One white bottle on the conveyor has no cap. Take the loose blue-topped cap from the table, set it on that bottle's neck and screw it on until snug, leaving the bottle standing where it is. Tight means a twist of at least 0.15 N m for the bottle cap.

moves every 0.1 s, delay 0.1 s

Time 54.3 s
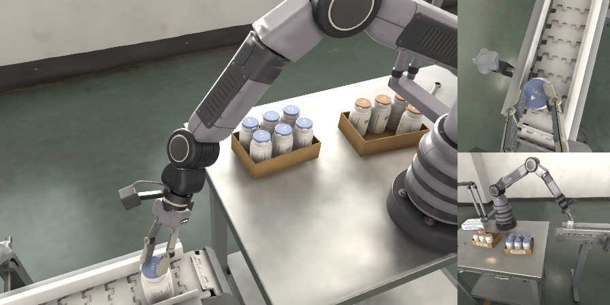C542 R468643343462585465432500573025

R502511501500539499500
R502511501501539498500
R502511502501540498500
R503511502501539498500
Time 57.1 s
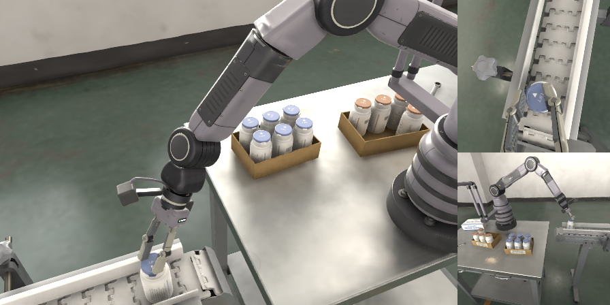C542 R467641343467585458421500562024

R502506501500479499500
R503512500501491499500
R502510500501505499500
R502509500501516499500
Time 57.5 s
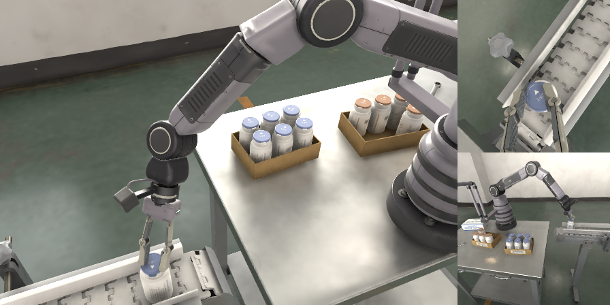C542 R468643344482585451406499533024

R501509500501525499500
R501509500501531499500
R501509500501534499500
R502509501500535499500
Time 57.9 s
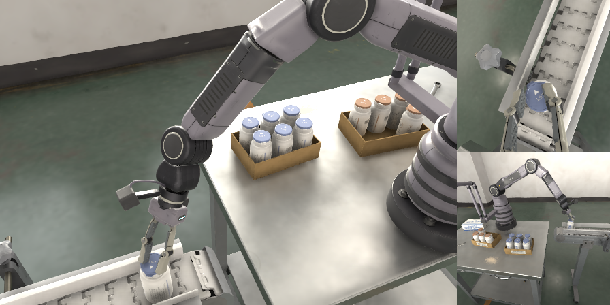C542 R467643343465585460424500565024

R502509501500535499500
R502509501501535498500
R502509501501535498500
R502509502500535498500
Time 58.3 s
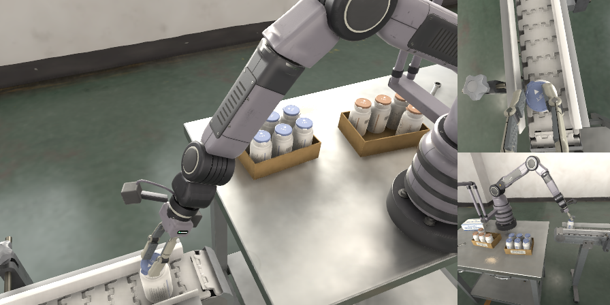C542 R467643343450585481465500594024

R503509503500535498500
R504509503501535498500
R504509502501536498500
R504509502500535498500
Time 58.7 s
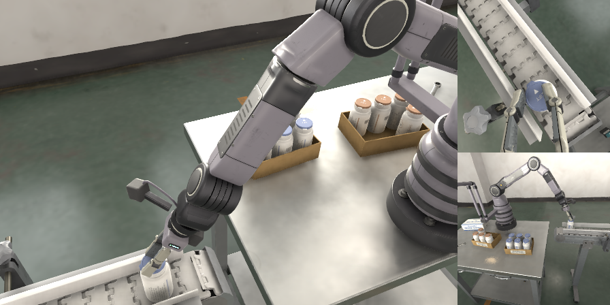C542 R467643344447585504508500600024

R504509502500531498500
R504509502500527498500
R503504501500518499500
R502498500
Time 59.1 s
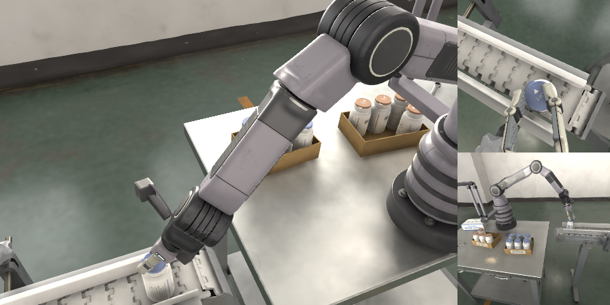C542 R466643344455585528553501585024

R501496500501494500500
R500496500500480501500
R500499500500468500500
R500500500500459500500
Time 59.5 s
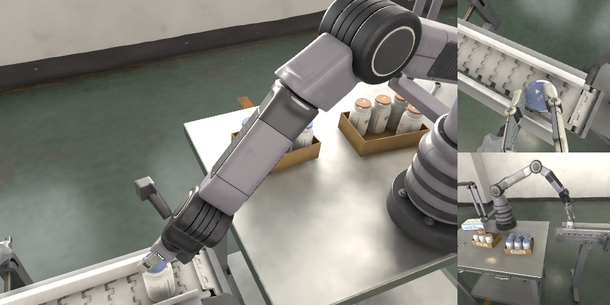C542 R467642344450584520538500593024

R501500499500455500500
R501499499500454500500
R501499499500454500500
R501500500500454500500
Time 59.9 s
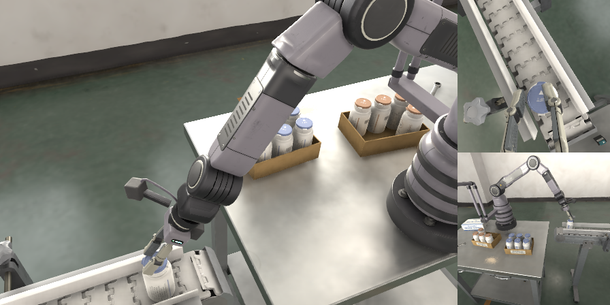C542 R467642344448584485472500596024

R501500500500453500500
R501500500500454499500
R501500500500458499500
R501501501500465500500
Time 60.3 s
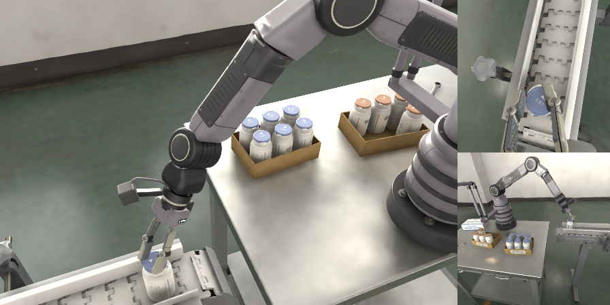C542 R467642343466585459422500563024

R502506501500478500500
R503511500501492499500
R502510500501505499500
R502510500501516499500
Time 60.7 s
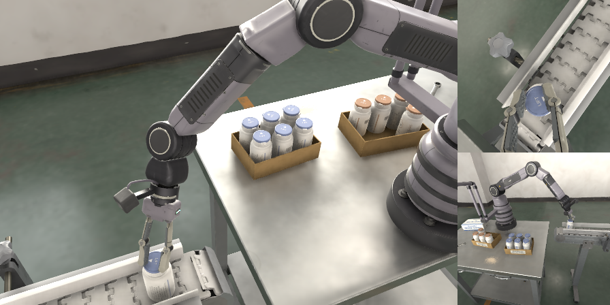C542 R467643344483585450405500532024

R502509500501525499500
R502509500501531499500
R502509500500535498500
R502509500500536498500
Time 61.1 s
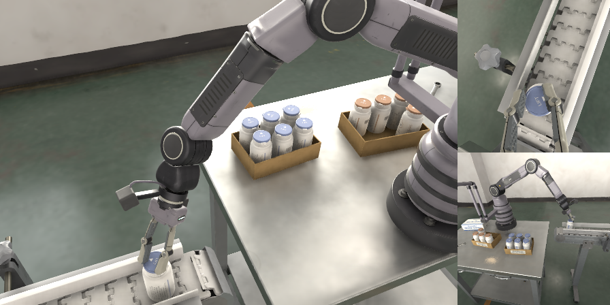C542 R467643344465585461424499566024

R503509500501535498500
R503509500500535498500
R503509500500535499500
R503509500500534498500
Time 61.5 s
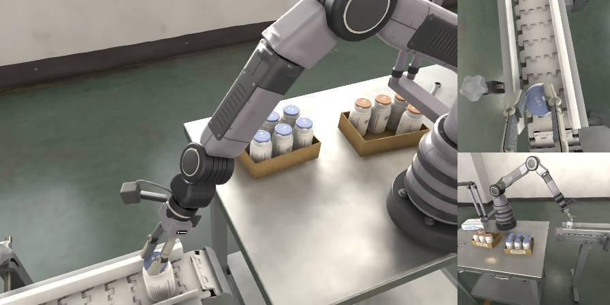C542 R467643344450585482466500594024

R504509501500532498500
R504509501500527498500
R503507501500519498500
R502504501500509499500
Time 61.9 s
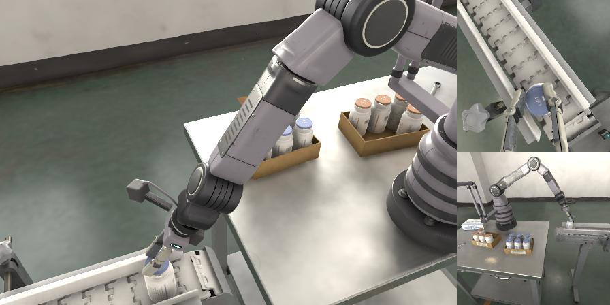C542 R467643343447585503506500600024

R502503501
hold
hold
R502500501
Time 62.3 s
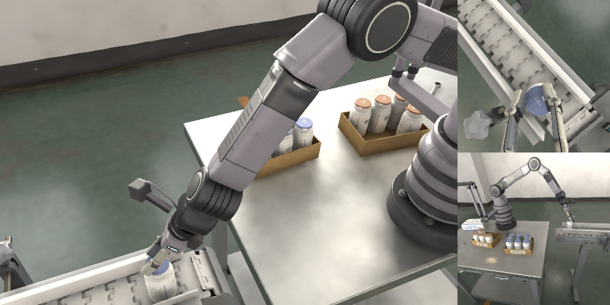C542 R467643344447585505510500599024

R503499502
R504500503
R504502502500501499500
R503507502500501498500
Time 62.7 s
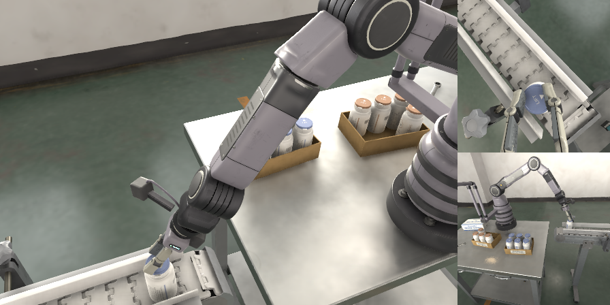C542 R468643344448585506511500599024

R504512502500501498500
R504515502500504498500
R505517502500509497500
R505517502500513497500
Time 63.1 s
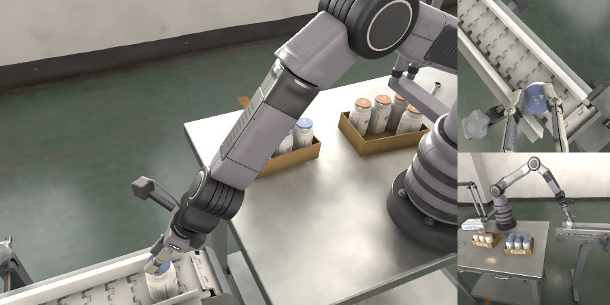C542 R468643344448585507515501599025

R505517502500515497500
R505517502500516497500
R505517502500516497500
R504517502500516497500
